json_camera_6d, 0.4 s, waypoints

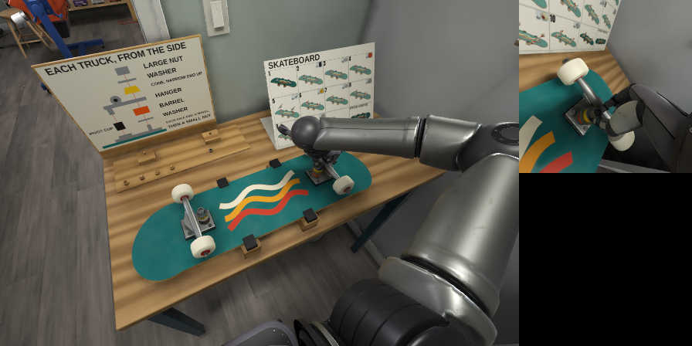R 177 -24 670, 1 62 78, 85 -42 33, 3, tips 12 27 103, 13 48 105, 6 38 53, -9 36 47. Base. Head -25 52. Camera 636, 0 -62 -79
{"arm": {"position": [0.177, -0.024, 0.670], "rotation": [-0.533, -0.662, 0.527, 0.846, -0.421, 0.326], "gripper": 0.003, "thumb": [0.012, 0.027, 0.103], "index": [0.013, 0.048, 0.105], "middle": [0.006, 0.038, 0.053], "ring": [-0.009, 0.036, 0.047]}, "base": [0.000, 0.000, 0.000], "head": [-0.435, 0.906]}

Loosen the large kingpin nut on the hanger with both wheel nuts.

{"arm": {"position": [0.175, -0.026, 0.671], "rotation": [-0.547, -0.658, 0.517, 0.837, -0.431, 0.337], "gripper": 0.000, "thumb": [0.015, 0.056, 0.090], "index": [0.020, 0.016, 0.086], "middle": [0.006, 0.038, 0.052], "ring": [-0.009, 0.036, 0.047]}, "base": [0.000, 0.000, -0.001], "head": [-0.435, 0.906]}
